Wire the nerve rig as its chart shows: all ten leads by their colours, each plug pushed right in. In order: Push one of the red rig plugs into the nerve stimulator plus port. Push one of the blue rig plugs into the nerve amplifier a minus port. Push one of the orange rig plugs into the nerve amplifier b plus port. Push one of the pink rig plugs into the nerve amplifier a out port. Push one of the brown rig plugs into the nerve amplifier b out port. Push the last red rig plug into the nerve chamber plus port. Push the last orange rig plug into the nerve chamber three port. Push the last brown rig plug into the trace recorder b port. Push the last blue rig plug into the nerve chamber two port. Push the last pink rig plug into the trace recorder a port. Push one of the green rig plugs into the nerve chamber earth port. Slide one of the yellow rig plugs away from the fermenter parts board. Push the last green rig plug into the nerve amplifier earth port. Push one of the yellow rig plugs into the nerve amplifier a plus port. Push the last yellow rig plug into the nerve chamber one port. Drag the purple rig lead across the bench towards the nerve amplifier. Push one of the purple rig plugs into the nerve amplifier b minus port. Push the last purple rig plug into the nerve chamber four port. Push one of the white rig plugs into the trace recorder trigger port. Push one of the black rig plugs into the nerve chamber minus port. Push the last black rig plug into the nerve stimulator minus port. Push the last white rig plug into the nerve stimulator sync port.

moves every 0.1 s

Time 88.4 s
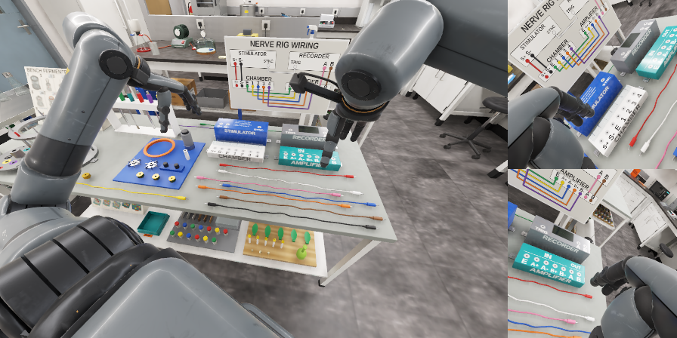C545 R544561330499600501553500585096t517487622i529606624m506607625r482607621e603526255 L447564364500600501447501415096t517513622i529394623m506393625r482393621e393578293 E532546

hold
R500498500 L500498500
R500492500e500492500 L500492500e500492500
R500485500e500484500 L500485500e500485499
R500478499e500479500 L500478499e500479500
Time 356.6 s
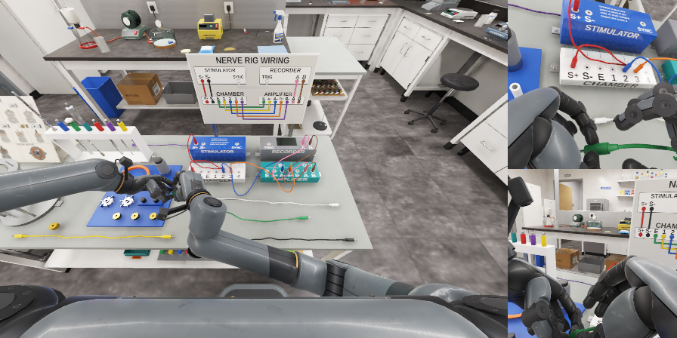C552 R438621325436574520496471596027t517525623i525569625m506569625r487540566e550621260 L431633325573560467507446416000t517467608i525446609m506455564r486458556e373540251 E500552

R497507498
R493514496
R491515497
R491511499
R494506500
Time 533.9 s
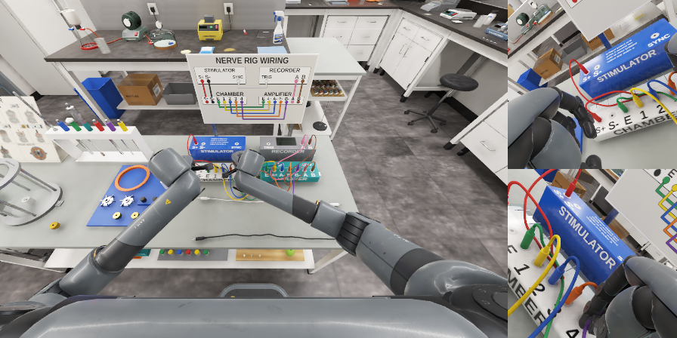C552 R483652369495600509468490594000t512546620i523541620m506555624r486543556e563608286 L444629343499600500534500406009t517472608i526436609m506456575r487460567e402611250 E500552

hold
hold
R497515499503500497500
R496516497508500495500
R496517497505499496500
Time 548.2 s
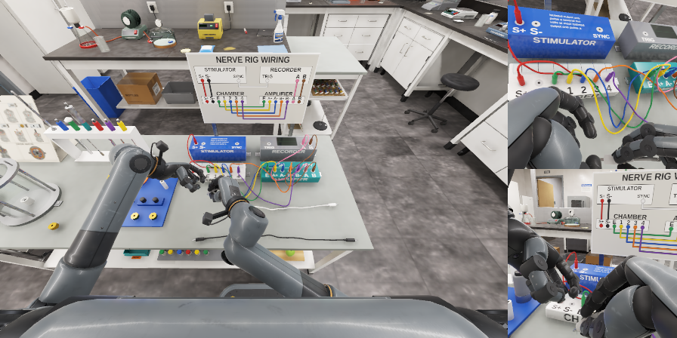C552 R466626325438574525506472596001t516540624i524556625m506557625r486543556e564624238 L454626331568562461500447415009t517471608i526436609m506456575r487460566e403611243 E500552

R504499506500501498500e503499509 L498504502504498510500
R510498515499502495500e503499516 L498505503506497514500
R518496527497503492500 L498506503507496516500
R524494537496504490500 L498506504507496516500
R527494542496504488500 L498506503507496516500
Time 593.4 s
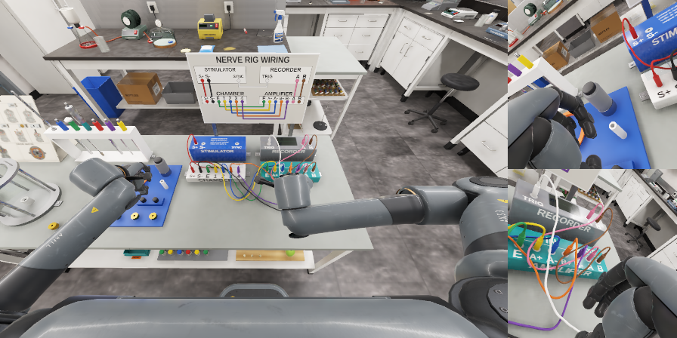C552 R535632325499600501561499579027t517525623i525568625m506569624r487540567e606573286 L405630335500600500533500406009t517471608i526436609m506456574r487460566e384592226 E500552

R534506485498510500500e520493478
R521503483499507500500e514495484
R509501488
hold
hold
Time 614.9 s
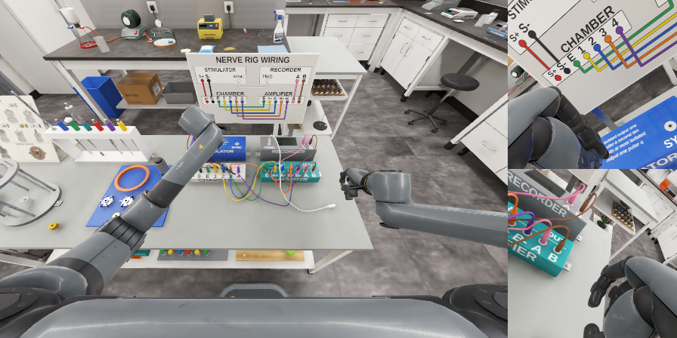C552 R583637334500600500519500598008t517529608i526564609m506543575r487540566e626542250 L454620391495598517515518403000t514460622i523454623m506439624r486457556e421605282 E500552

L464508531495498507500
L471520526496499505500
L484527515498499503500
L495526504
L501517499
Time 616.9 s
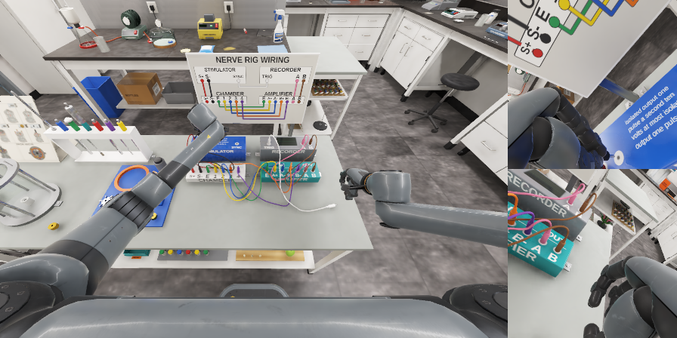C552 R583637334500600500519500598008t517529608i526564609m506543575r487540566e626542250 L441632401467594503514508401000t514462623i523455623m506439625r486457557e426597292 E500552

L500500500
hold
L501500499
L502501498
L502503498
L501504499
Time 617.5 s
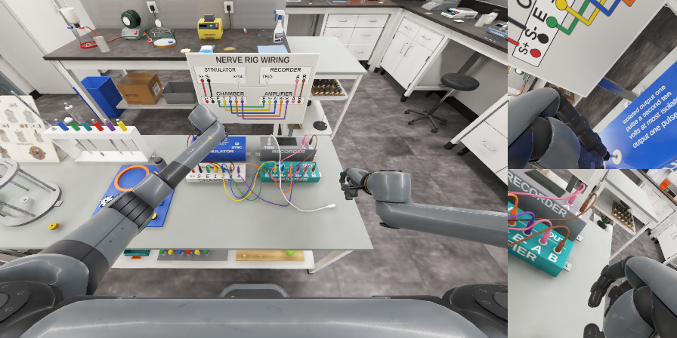C552 R583637334500600500519500598008t517529608i526564609m506543575r487540566e626542250 L441632400467594503514507401000t514462623i523455623m506439625r486457557e426598292 E500552

L499505500
L498505501
L499505501
L500505500
L500506499t503483494i500506497m500510495
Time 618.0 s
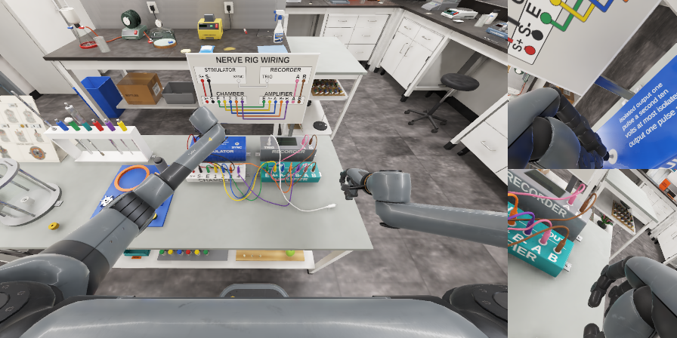C552 R583637334500600500519500598008t517529608i526564609m506543575r487540566e626542250 L441634401467594503514508401000t513462623i523455623m506439625r486457557e426598292 E500552

L500506499t504480493i499508497m500511495
Lt504478491i499509496m500512494
Lt505475490i499509496m500513494
Lt506473488i499511494m500515493
L498505500t506472487i499512494m500516492
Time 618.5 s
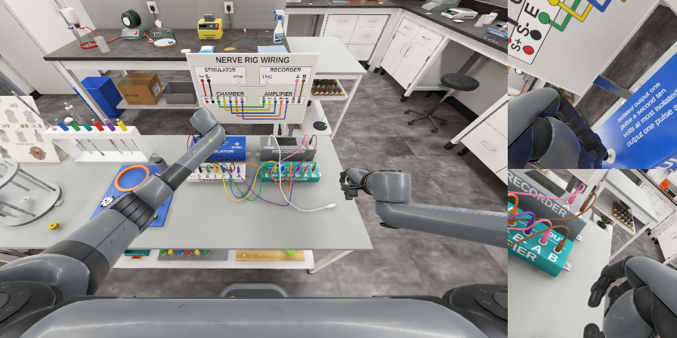C552 R583637334500600500519500598008t517529608i526564609m506543575r487540566e626542250 L441635401467594503514508401000t513460623i523456623m506439624r486457557e426598292 E500552

L498507499
L498510499
L499511498
L498514497499500499500
L497517497e496502497
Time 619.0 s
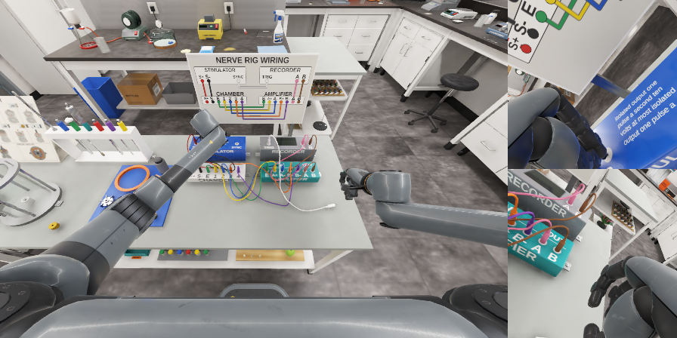C552 R583637334500600500519500598008t517529608i526564609m506543575r487540566e626542250 L441637400467594504514508401000t512459622i523456623m506438625r486457557e426599292 E500552

L497516498t507475489m500518492
L499513498
L503508500t509480490m500509496
L503508501
R501501501 L504509502
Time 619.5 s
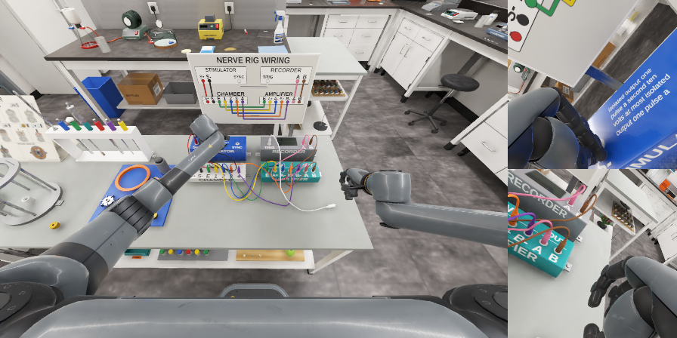C552 R583637335500600500519500598008t517529608i526564609m506543575r487540566e626542251 L440641400467594503514508401000t512453620i523460621m506445623r486457557e425599291 E500552

hold
Lm500510495
hold
hold
L502498502
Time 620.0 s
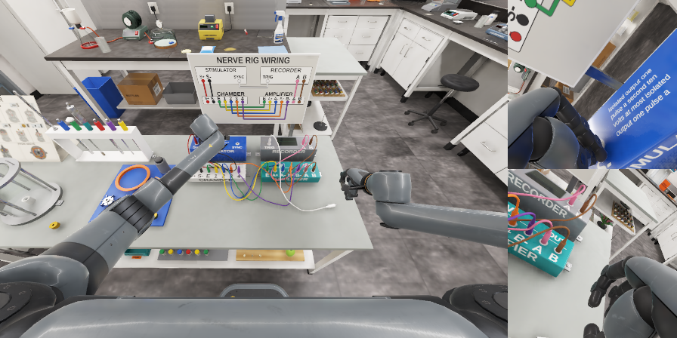C552 R583637334500600500519500598008t517529608i526564609m506543575r487540566e627542251 L440641400467594503514508401000t512453620i523460621m506445623r486457557e426599292 E500552

L499487502
L499480504
L499479504
L500486502
R500500500
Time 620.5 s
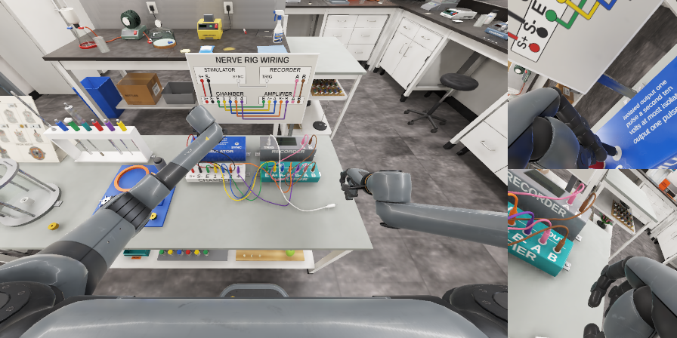C552 R583637334500600500519500598008t517529608i526564609m506543575r487540566e626541250 L439633400468595503514508401000t512453620i523460621m506444623r486457557e424598292 E500552

R499501502 L499499501t507484493i500505498m500509496
Lt506490496i500501499m500505497r500500499
Lt506493498i500501500m500504498
Lt506494498i500499500m500503498
L499499500501500497500t506497499i500497501m500502499r500501501
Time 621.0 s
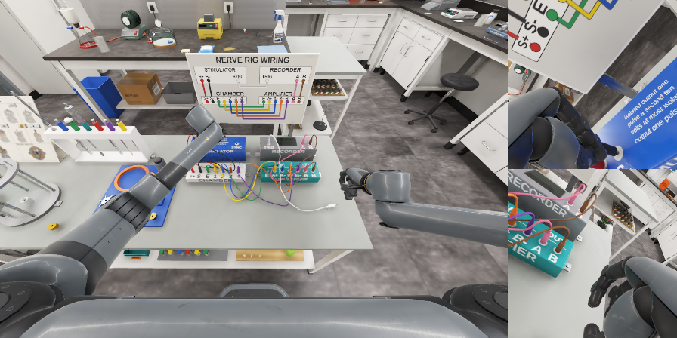C552 R582637334500600500519500598008t517529608i526564609m506543575r487540566e626542250 L439633400468595503514508401000t512453620i523459621m506443623r486457556e424598292 E500552

L499499500504501492500t504506501i501489503m500497500r500502505
L498499499506501488500t502517503i502476504m500491501r500501507
R500500499 L499498499506501486500t502521503i502474504m500489501r500502509
L499497499504501489500i502475504
L498498500502501495500t504510501i502477503
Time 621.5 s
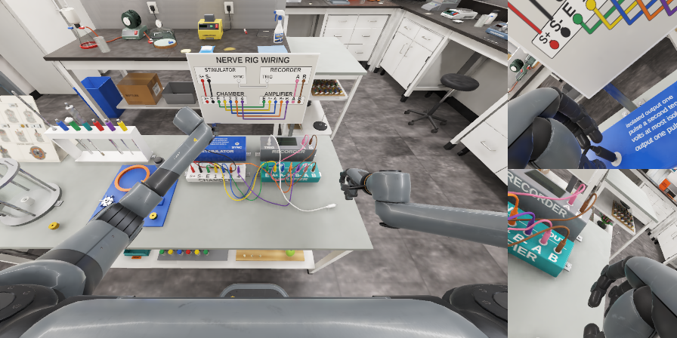C552 R583637334500600500519500598008t517529608i526564609m506543575r487540566e626542250 L439632400486598511514513402020t514472623i525436624m506432624r487460565e420601287 E500552

R500500501 L500498501i501493500
L500498500i500499500
L500496500i500503500
L500496500
L500497500
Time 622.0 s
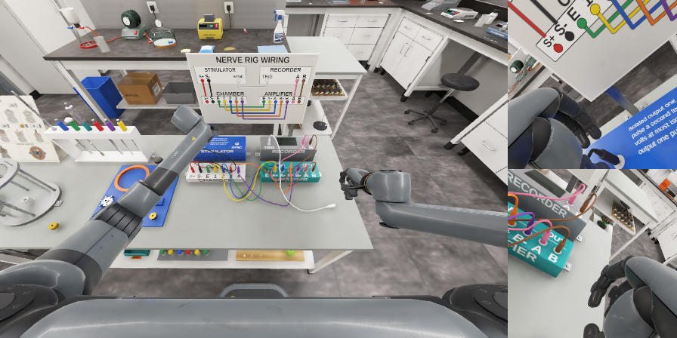C552 R583637334500600500519500598008t517529608i526564609m506543575r487540566e626542250 L439630400487598512514514402027t517475623i526431624m506431625r487460566e420601286 E500552

L500499500
hold
hold
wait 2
L500510500
L500519500
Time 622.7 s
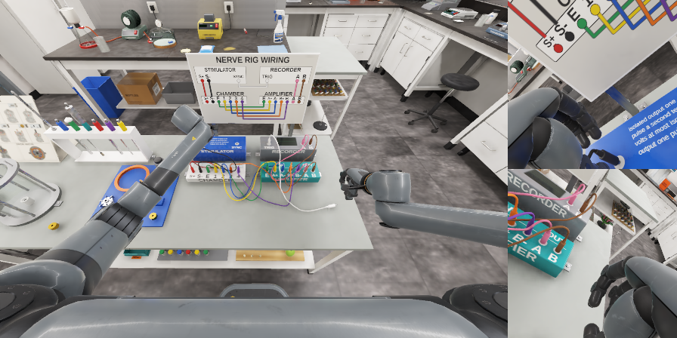C552 R583637334500600500519500598008t517529608i526564609m506543575r487540566e626542250 L439630400487598512514514402027t517475623i526431624m506431625r487460566e420601286 E500552

L500516499
hold
hold
hold
Lt500496500i500504500m500505500
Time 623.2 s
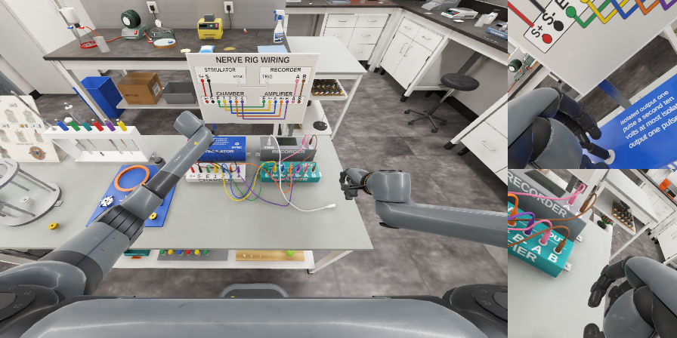C552 R583637334500600500519500598008t517529608i526564609m506543575r487540566e626542250 L439636400487598512514514402027t517475623i526431624m506431625r487460566e420602285 E500552

hold
Lt500496500i500504500m500505500
Lt500497500i500504500m500505500
Lt500497500i500504500m500505500
Lt500497500i500504500m500505500
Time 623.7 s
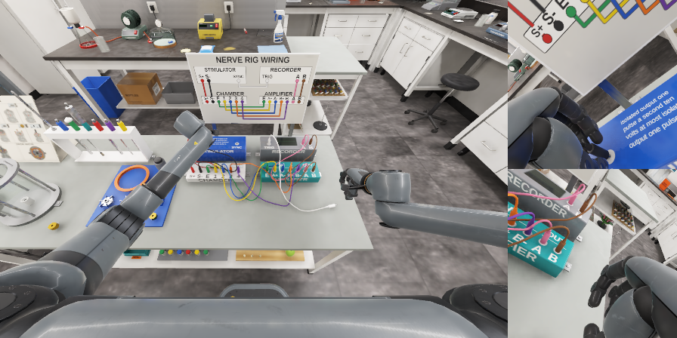C552 R583637334500600500519500598008t517529608i526564609m506543575r487540566e626542250 L439636400487598512514514402014t517469623i525438624m506440625r487460566e420602285 E500552

Lt500497500i500504500m500505500
Lt499496500i500504500m500505500
Li500504500m500505500
Lt500496500m500501500
Lt500496500i500499500
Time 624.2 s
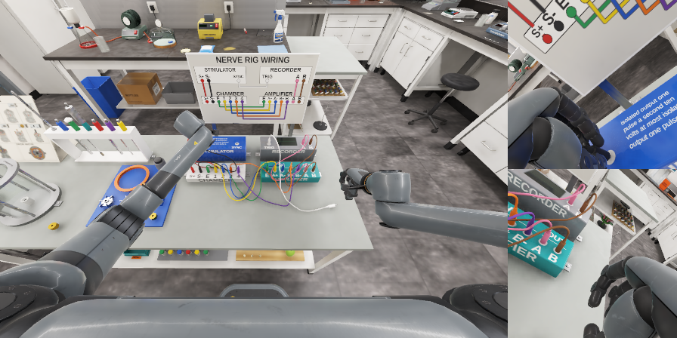C552 R583637334500600500519500598008t517529608i526564609m506543575r487540566e626542250 L439636400487598512514514402005t517465624i524442625m506445625r487460566e420602285 E500552

Lt501496499i500503499m500504498
Lt502485495i499509497m500510496r500500498
Lt503475489i499515494m500515492r500500497
Lt503473487i499516493m500514492
L500500500i499516494r500500497
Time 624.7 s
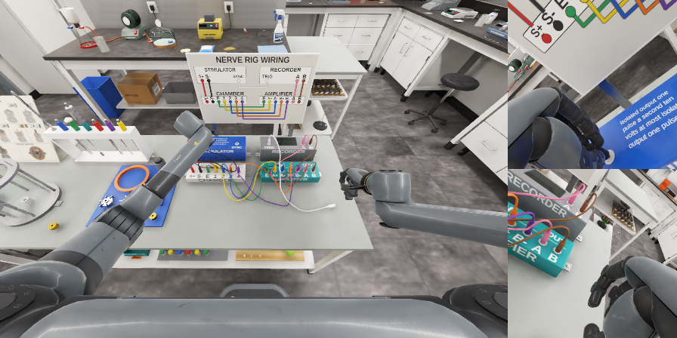C552 R583637334500600500519500598008t517529608i526564609m506543575r487540566e626542250 L439636400487598512514514402000t517461622i525441625m506452622r487460563e420602285 E500552

Lm500509495r500500497
Lr500500497
Li498518493r500500497
L499502499
L499506498t504476489r500499498
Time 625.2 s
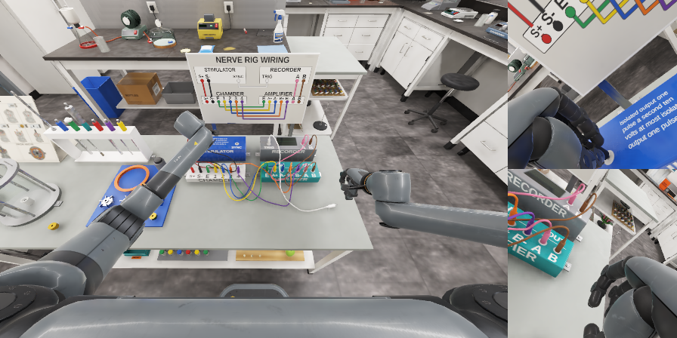C552 R583637334500600500519500598008t517529608i526564609m506543575r487540566e626542250 L439636400487598512514514402000t517460622i525441625m506453621r487460559e420602285 E500552

L498509497
L498513497
L497515498r500499498
L497518497
L497520497
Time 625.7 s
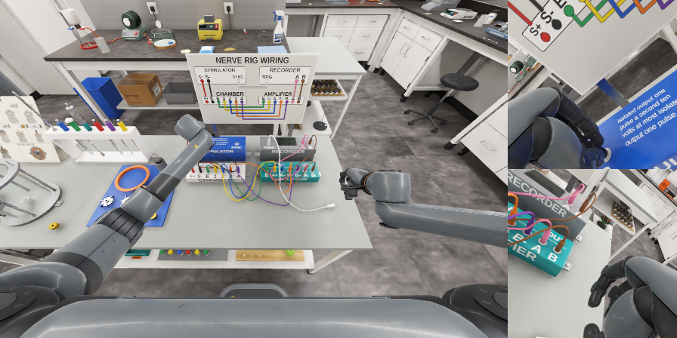C552 R582637335500600500519500598008t517529608i526564609m506543575r487540566e626542251 L439637400488598514513516402000t517459622i525440625m506454621r487458557e420603285 E500552

L497521497
L497522497
L497521498
L497521499
hold
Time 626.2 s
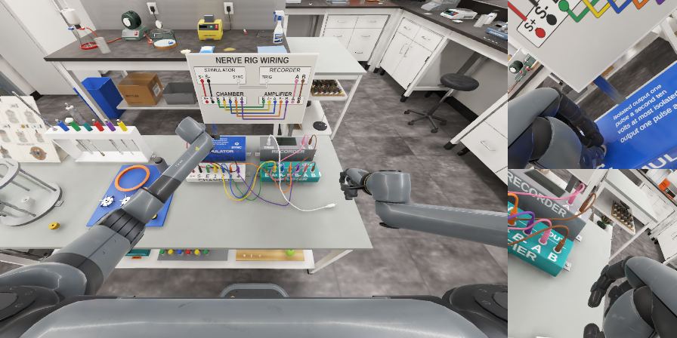C552 R582637335500600500519500598008t517529608i526564609m506543575r487540566e626542251 L439639400487598514513516402000t518458621i525440626m506454621r487458556e420604285 E500552

hold
hold
L497509498t502481491i499517493m500505497r500499501
R499501502 L497504498t501495498i499507497m500494501r500501504
L497503498t499512502i500496499m500482503r500502508
L497501499t499518502i501493499r500500507
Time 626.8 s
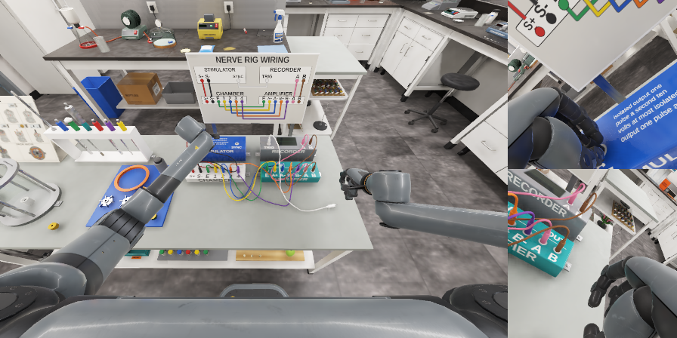C552 R582637334500600500519500598008t517529608i526564609m506543575r487540566e626542250 L439639399488598513514514402000t518459621i525437625m506449621r487459560e420603284 E500552

R500501499 L498491499t499518502i501494499m500480503r500500507
R500503499 L502479499500500500500t500510501i500495499m500486501r500500506e494495503
R499506499500499500500 L509469494502501498500t500503501i500498500m500495501
R499509499 L518466487502502496500i500500501m500500501r500501500
R500509499 L528474478502503494500m500503500r500500498
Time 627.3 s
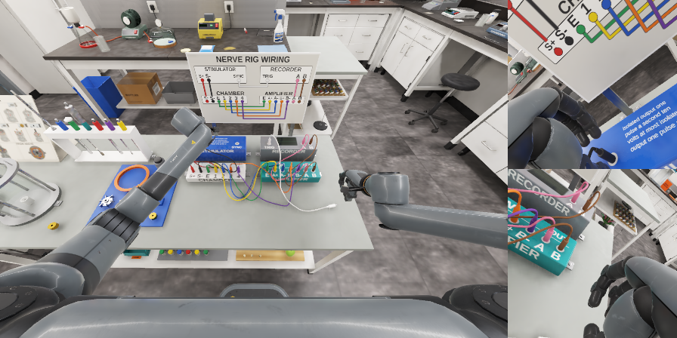C552 R583640334500600500519500598008t517529608i526564609m506543575r487540566e627543250 L443628396490598515513516402029t517476624i526430625m506429625r487460569e418603283 E500552

R499509499e500503505 L536486471502504492500i500501500
R499510499500499500500 L539493468502504491500
R499509500 L539494468502504490500
R499509499 L539495468501504490500
R500509499 L539495467501504490500
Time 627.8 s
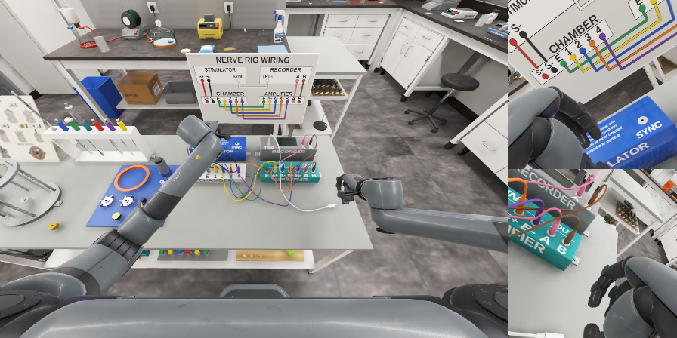C552 R582645334500600500518500598008t517529608i526564609m506543575r487540566e626546252 L464623380508598519508518402028t517475624i526431625m506431624r487459567e420611273 E500552

R500509499500499500500 L539495467501504491500
R499509499 L539496468501504491500e508512482
R499509499 L539495468502504491500e508511482
R499509499 L539495468502504490500e510511481
R499509499500499500500 L539495468502504490500e512510481
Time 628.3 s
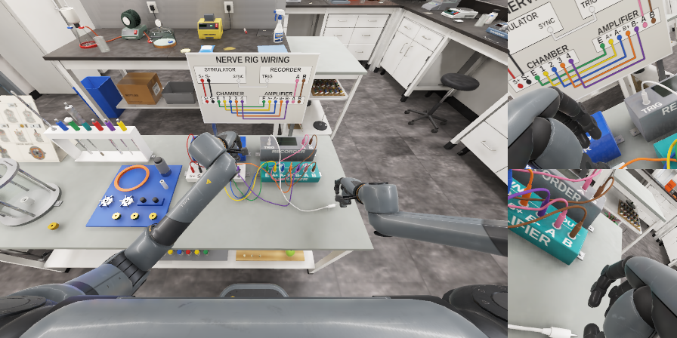C552 R582649333500600499517500599008t517529608i526564609m506543575r487540566e626549253 L483620364524595521505521402028t517475624i526431625m506431624r487459567e425617263 E500552

R499509499 L539495468501504490500e512509481
R500509500 L538495468501504491500e513509482
R500509500 L538495469502504491500e513508481
R499509499500499500500 L539495469502503490500e513507480
R499509499 L538496468502503490500
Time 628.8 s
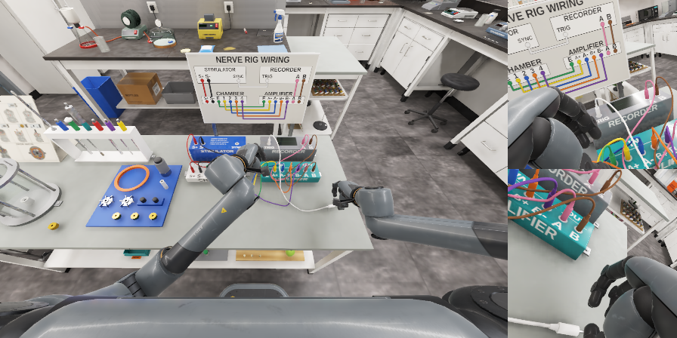C552 R581655333500600499515501599008t517529608i526564609m506543575r487540566e626553254 L507617346543588522502524403028t517475624i526431625m506431624r487459567e432622252 E500552

R500509499 L539495468502504491500e506504487
R499509499 L539495468502504491500e500502494
R499509499500499500500 L538496469501504490500e502502493
R499509499 L536497470501504490500e501500496
R499507499 L531497474501504492500e501500498
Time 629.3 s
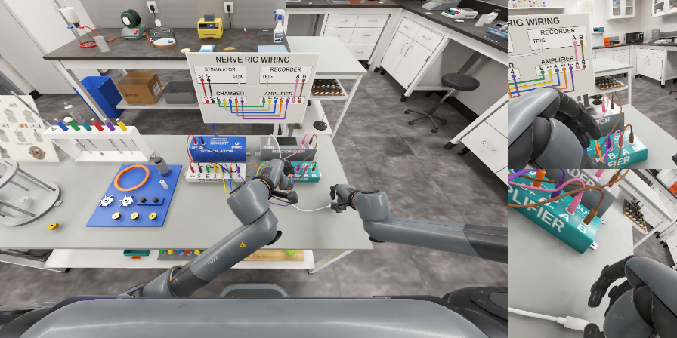C552 R581659333500600499514500599008t517529608i526564609m506543575r487540566e626556255 L529614329559578522500527404028t517475624i526431625m506431624r487459567e434623247 E500552

R500505500 L522498481501503495500e503501497
L511499491
R500501500 L503499498
L500500500
hold
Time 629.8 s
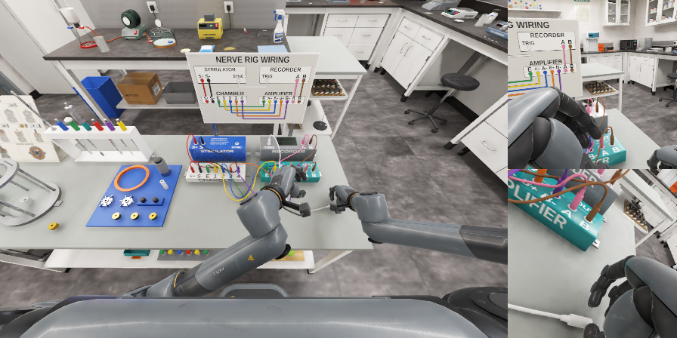C552 R581661333500600499514501599008t517529608i526564609m506543575r487540566e626557256 L535614324563575521499528404028t517475624i526431625m506431624r487459567e436623247 E500552

hold
R500502500500499500500
R500504501500497500500
R501506501500497500500
R501506501500498500500
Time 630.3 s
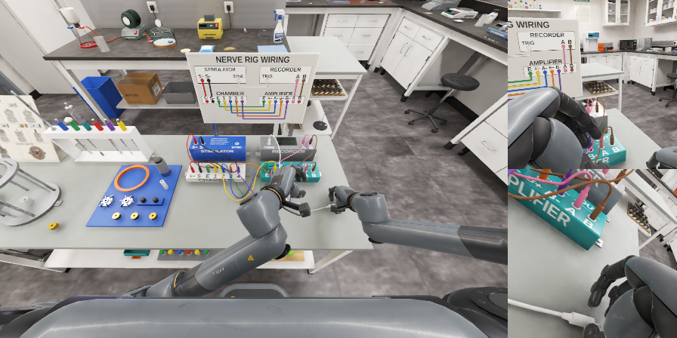C552 R581663333500600499511501599008t517529608i526564609m506543575r487540566e625558256 L535614324563575521499528404028t517475624i526431625m506431624r487459567e436623247 E500552

R500505500
R499505500
R500506500
R500506500
R500505500
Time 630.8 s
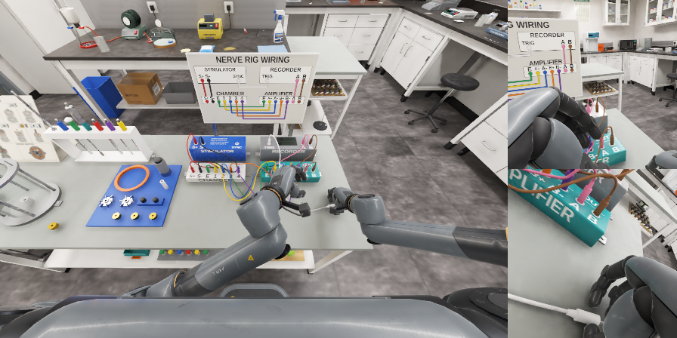C552 R581665333500600500510500599008t517529607i525564608m506543575r487540566e625560256 L535614324563575521499528404028t517475624i526431625m506431624r487459567e436623247 E500552

R500500500
hold
R500500500i500500501
hold
hold
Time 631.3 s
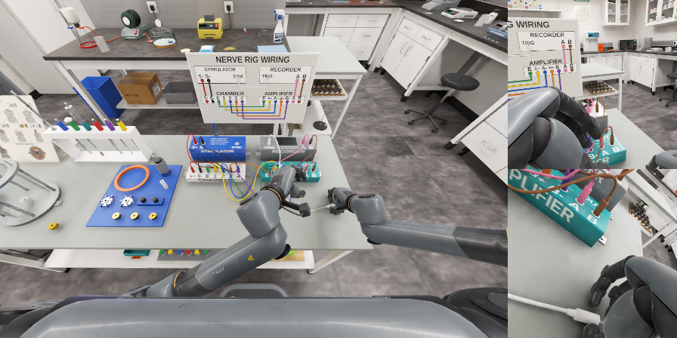C552 R581665333500600500510500599008t517529608i525564609m506543575r487540566e625560256 L535614324563575521499528404028t517475624i526431625m506431624r487459567e436623247 E500552

hold
Ri500501500
Rt500504500i499496500
Ri499495500
hold
Rt500502500i499495500
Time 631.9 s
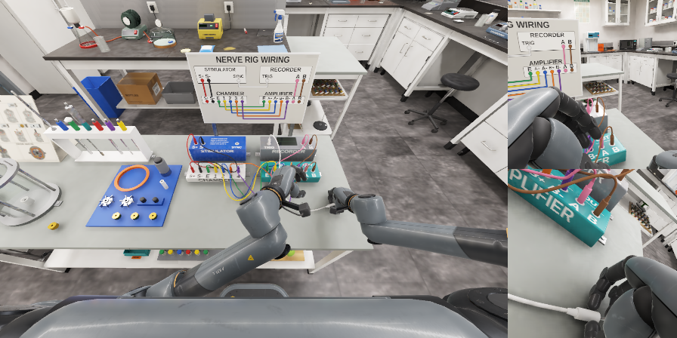C552 R581665333500600500510500599002t517533608i525559609m506543575r487540566e625560256 L535614324563575521499528404028t517475624i526431625m506431624r487459567e436623247 E500552

Rt500502500i499495500
Rt500499500i500500501
R500501500t501500499i500499499
Rt501503498i500497498m500500497r500500498
Rt501504498i500496498r500500497
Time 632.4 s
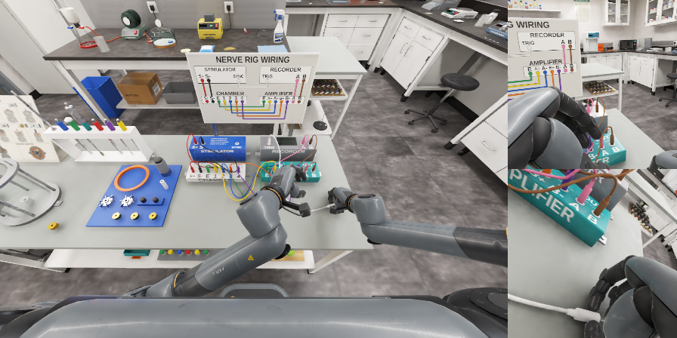C552 R581665333500600500510500599001t517533607i525557608m506544574r487540566e625560256 L535614324563575521499528404028t517475624i526431625m506431624r487459567e436623247 E500552

R500501500t501506498i500495498m500500497r500500497
Rm500500497r500500497
Rm500500497r500500497
Rm500500497r500500497
R500497500t501507497i500494497m500500497r500500497
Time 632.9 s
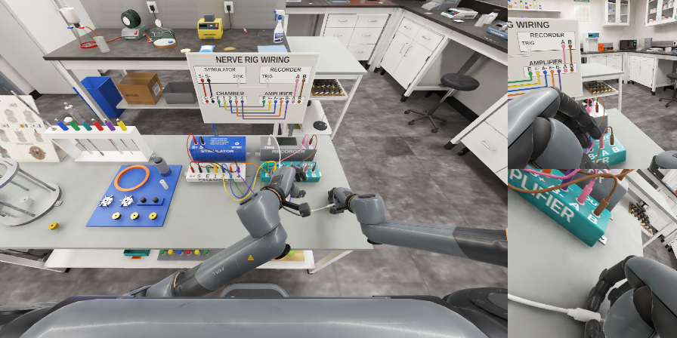C552 R581665333500600499510501599000t517534607i525556608m506544568r487540560e625560256 L535614324563575521499528404028t517475624i526431625m506431624r487459567e436623247 E500552

R500487500t501509496i499492496m500500497
R498474501499500502500m500500497r500501498
R494464500497501505500t502510496i499491495m500500497r500501498
R489462498495502509500m500501498
R485470496493502512500r500501499
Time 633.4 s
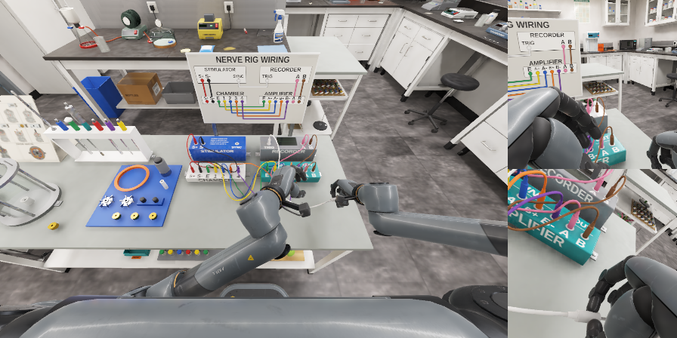C552 R578650332490599494512507599000t516535607i525555608m506544564r487541557e626550254 L535614324563575521499528404028t517475624i526431625m506431624r487459567e436623247 E500552

R483479495491503514500m500501499
R482485496490503515500
R482487496491503515500
R483488495491503514500
R482489495491503514500
